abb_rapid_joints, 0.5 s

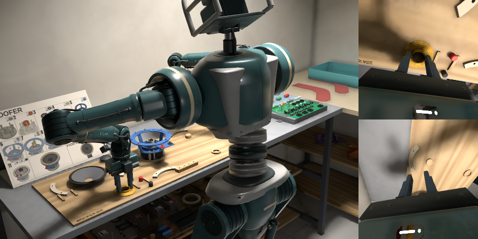R joints 85 34 -89 74 -94 88 -73, 558 -205 156, 0 -1 -100, -91 -41 0, 30. L joints 77 66 -113 127 -117 66 -112, 307 259 24, 0 0 -100, -1 -100 0, 37. Torso joints 448. Base. Camera -864 908 776, 74 -58 -36, -63 -77 -6
T_ROB_R: MoveAbsJ [84.7,33.5,-88.5,74.1,-94.1,87.8,-73.3], vmax, fine, tool0;
T_ROB_R: g_MoveTo 29.7;
T_ROB_L: MoveAbsJ [76.7,65.5,-113.2,126.7,-117.5,66.2,-112.1], vmax, fine, tool0;
T_ROB_L: g_MoveTo 36.9;
Set_torso [448.1];
Set_base [0.0,0.0,0.0];

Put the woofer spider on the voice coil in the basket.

T_ROB_R: MoveAbsJ [84.7,33.5,-88.5,74.2,-94.1,87.8,-73.3], vmax, fine, tool0;
T_ROB_L: MoveAbsJ [77.7,66.0,-112.5,127.6,-116.2,67.3,-112.4], vmax, fine, tool0;
T_ROB_L: g_MoveTo 0.0;
Set_base [0.1,-0.2,0.0];
